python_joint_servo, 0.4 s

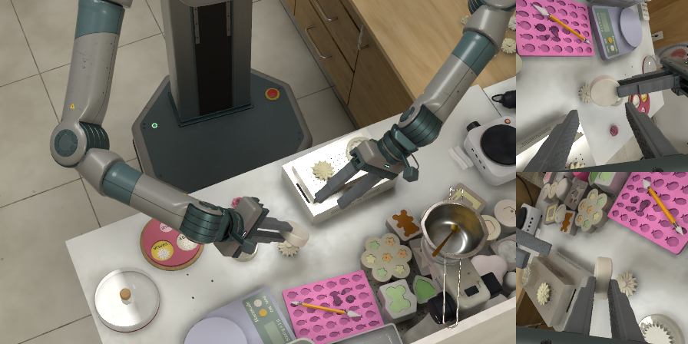R joints 53 29 -53 83 -88 73 16, 659 -54 860, -4 70 -71, 35 -65 -67, 20. L joints 83 42 -99 97 -66 39 38, 641 67 914, 8 -71 -70, -4 -71 71, 70. Torso joints 711. Base. Camera 1384 -390 2545, -46 17 -87, 32 95 2
right.servo_j([0.920, 0.514, -0.926, 1.441, -1.533, 1.272, 0.271])
right.gripper.move(0.020)
left.servo_j([1.451, 0.735, -1.735, 1.694, -1.154, 0.680, 0.667])
left.gripper.move(0.070)
torso.move(0.711)
base.move(0.000, 0.000, 0.000)

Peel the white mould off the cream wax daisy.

right.servo_j([0.910, 0.467, -0.928, 1.447, -1.581, 1.201, -0.570])
right.gripper.move(0.010)
left.servo_j([1.432, 0.933, -1.666, 1.892, -1.234, 0.625, 0.238])
torso.move(0.709)
